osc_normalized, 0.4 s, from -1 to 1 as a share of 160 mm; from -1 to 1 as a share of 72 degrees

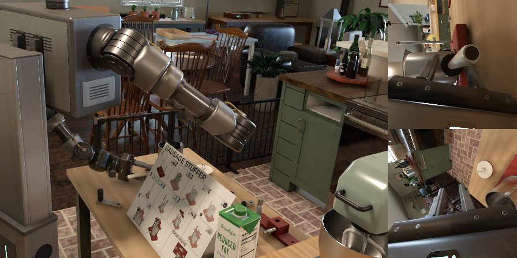R 545 -189 320, 82 0 -58, -58 0 -82, 29. L 437 -27 57, 51 -84 -16, 10 24 -96, 55. Base. Camera -721 -1045 852, 77 53 -36, 59 -80 7

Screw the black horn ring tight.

[0.000, 0.000, 0.000, 0.000, 0.000, 0.000, 0.48, 0.001, -0.002, 0.001, -0.002, 0.004, -0.002, 0.74, 0.000, 0.000, 0.000]
